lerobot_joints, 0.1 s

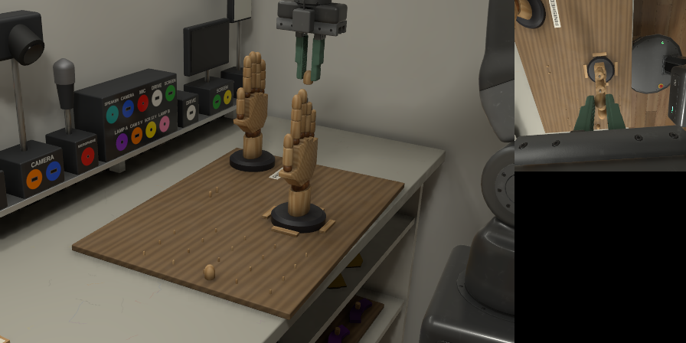R joints 15 19 86 0 75 -102, 461 -175 296, 0 0 -100, -100 6 0, 16. Torso joints 480. Base. Camera 55 940 585, 38 -85 -38, -91 -42 3
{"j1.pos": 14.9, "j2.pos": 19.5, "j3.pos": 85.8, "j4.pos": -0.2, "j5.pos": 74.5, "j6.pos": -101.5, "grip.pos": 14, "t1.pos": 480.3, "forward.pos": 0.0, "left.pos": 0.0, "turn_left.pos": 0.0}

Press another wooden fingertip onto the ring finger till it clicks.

{"j1.pos": 14.9, "j2.pos": 19.6, "j3.pos": 86.1, "j4.pos": -0.1, "j5.pos": 74.0, "j6.pos": -101.5, "grip.pos": 0, "t1.pos": 480.3, "forward.pos": -0.2, "left.pos": 0.0, "turn_left.pos": 0.0}
